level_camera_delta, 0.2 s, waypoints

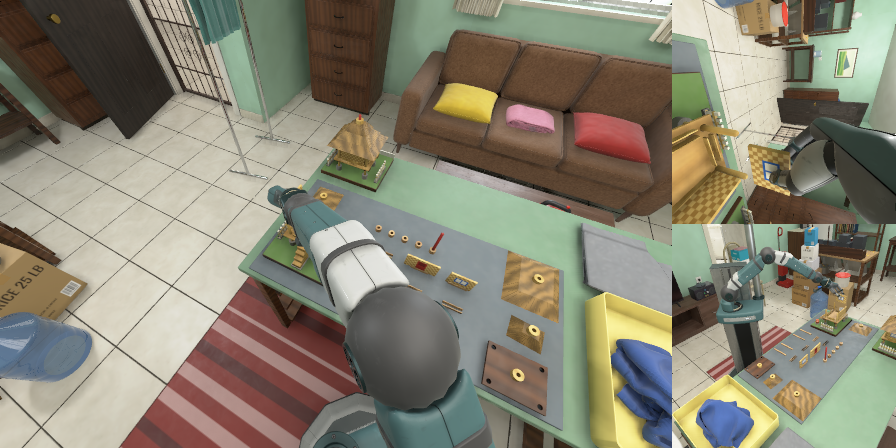R -125 575 509, 27 69 67, -92 -2 38, 1, tips 15 38 124, 21 54 125, 4 53 126. Base. Head 72 54. Camera 803, 0 81 58, 100 0 0

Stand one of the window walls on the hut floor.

R494513499500499500499t500513496i500494498m500495498 B500500500
